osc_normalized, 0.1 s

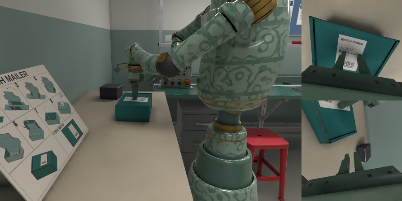R 371 -241 126, 80 -3 -59, 59 -2 80, 14. L 436 -78 88, 0 0 -100, -2 -100 0, 35. Base. Camera 334 938 361, 2 -96 -28, -100 -3 1

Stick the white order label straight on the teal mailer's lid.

[0.013, -0.134, 0.023, 0.002, 0.081, 0.001, 0.74, -0.025, -0.001, 0.040, 0.000, 0.000, 0.000, 0.36, 0.000, 0.000, 0.000]
